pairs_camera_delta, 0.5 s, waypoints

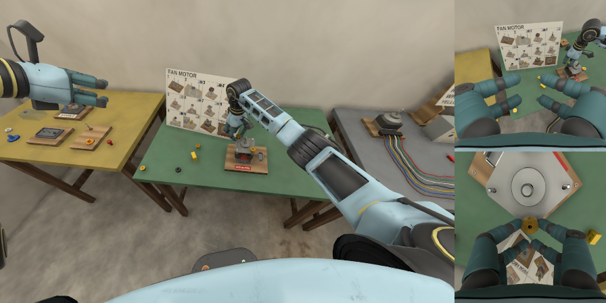R 39 -79 700, 0 60 80, -80 48 -36, 20, tips 19 -18 129, 19 18 130, -19 8 127, -19 -9 127. L -302 -152 375, 35 -24 90, 90 34 -26, 24, tips 19 20 109, 19 -20 109, -19 -20 109, -19 20 109. Base. Camera 1443, 0 -61 -79

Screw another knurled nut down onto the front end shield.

R: position x=-9 y=+15 z=-11 rotation rx=+0.1 ry=-37.9 rz=-50.7 grip=+3 thumb thumb_x=+0 thumb_y=+0 thumb_z=+2 index index_x=+0 index_y=+0 index_z=+2 middle middle_x=+0 middle_y=+9 middle_z=+4 ring ring_x=+0 ring_y=-8 ring_z=+4 | L: position x=-2 y=+1 z=+0 rotation rx=-0.1 ry=+0.0 rz=+0.0 thumb thumb_x=+0 thumb_y=+0 thumb_z=+0 index index_x=+0 index_y=+0 index_z=+0 middle middle_x=+0 middle_y=+0 middle_z=+0 ring ring_x=+0 ring_y=+0 ring_z=+0 | base forward=+0 left=+0 turn_left=+0.1
